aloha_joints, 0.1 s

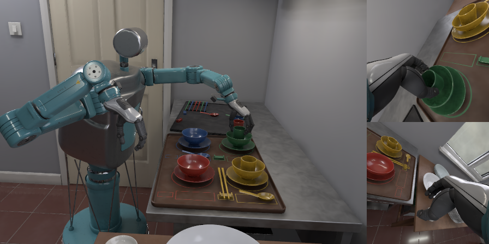R joints 121 116 -63 136 91 -94 38, 331 -466 202, 0 0 -100, 94 -34 0, 48, tips 15 15 124, 21 78 126, 4 78 125. L joints 111 17 -91 79 69 -63 45, 665 20 91, 0 0 -100, -93 37 0, 47, tips 15 -16 124, 22 -78 126, 4 -78 125. Torso joints 158. Base. Camera 609 -1213 553, -15 93 -34, 98 17 3
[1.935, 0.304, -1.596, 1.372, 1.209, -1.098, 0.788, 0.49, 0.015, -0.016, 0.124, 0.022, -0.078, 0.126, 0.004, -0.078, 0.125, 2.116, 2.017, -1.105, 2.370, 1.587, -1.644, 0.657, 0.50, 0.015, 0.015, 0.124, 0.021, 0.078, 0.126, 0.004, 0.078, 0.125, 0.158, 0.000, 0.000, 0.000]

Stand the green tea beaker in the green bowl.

[1.914, 0.312, -1.602, 1.383, 1.184, -1.081, 0.800, 0.33, 0.016, -0.029, 0.122, 0.021, -0.069, 0.124, 0.004, -0.072, 0.124, 2.116, 2.017, -1.105, 2.370, 1.588, -1.645, 0.657, 0.50, 0.015, 0.015, 0.124, 0.021, 0.078, 0.126, 0.004, 0.079, 0.125, 0.158, 0.000, 0.000, 0.000]
